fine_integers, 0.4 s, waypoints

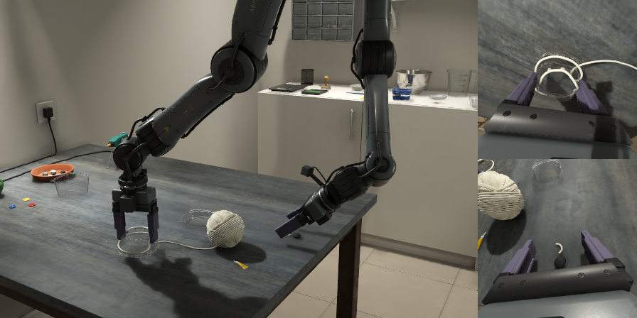R 176 -36 33, 76 12 -64, 16 -99 0, 88. L 450 241 51, 0 0 -100, -95 -30 0, 76. Base. Camera -388 1091 592, 51 -81 -29, -85 -53 -2
17600,-3594,3292,-27815,-2204,-13022,8800,44996,24073,5081,25350,-18548,53,7586,0,0,0

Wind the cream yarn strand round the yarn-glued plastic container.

17551,-3534,3297,-27815,-2203,-13023,8800,45011,24120,5088,17237,-26277,4,7265,3,1,1
